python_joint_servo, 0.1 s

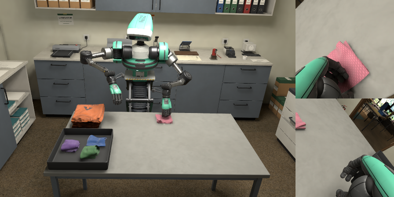R joints 97 57 -100 105 74 -47 25, 543 -170 148, 1 0 -100, 88 48 0, 26, tips 15 27 124, 21 67 125, 4 68 125, -13 68 122, -27 70 110. L joints 41 41 -45 100 41 -83 41, 494 185 23, -30 -1 -95, -95 0 30, 30, tips 15 -24 124, 21 -70 125, 4 -69 125, -12 -70 122, -28 -72 110. Torso joints 287. Base. Camera 2249 -38 1012, -90 5 -44, 4 100 3
right.servo_j([1.694, 1.002, -1.749, 1.826, 1.291, -0.819, 0.439])
right.gripper.move(0.026)
right.move_thumb(0.015, 0.027, 0.124)
right.move_index(0.021, 0.067, 0.125)
right.move_middle(0.004, 0.068, 0.125)
right.move_ring(-0.013, 0.068, 0.122)
right.move_little(-0.027, 0.070, 0.110)
left.servo_j([0.712, 0.714, -0.790, 1.745, 0.711, -1.450, 0.713])
left.gripper.move(0.030)
left.move_thumb(0.015, -0.024, 0.124)
left.move_index(0.021, -0.070, 0.125)
left.move_middle(0.004, -0.069, 0.125)
left.move_ring(-0.012, -0.070, 0.122)
left.move_little(-0.028, -0.072, 0.110)
torso.move(0.287)
base.move(0.000, 0.000, 0.000)

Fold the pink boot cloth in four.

right.servo_j([1.693, 1.001, -1.750, 1.825, 1.290, -0.818, 0.440])
right.move_middle(0.004, 0.067, 0.125)
left.servo_j([0.690, 0.751, -0.801, 1.804, 0.719, -1.453, 0.747])
left.gripper.move(0.031)
left.move_thumb(0.015, -0.025, 0.125)
left.move_middle(0.005, -0.070, 0.125)
left.move_little(-0.028, -0.072, 0.109)
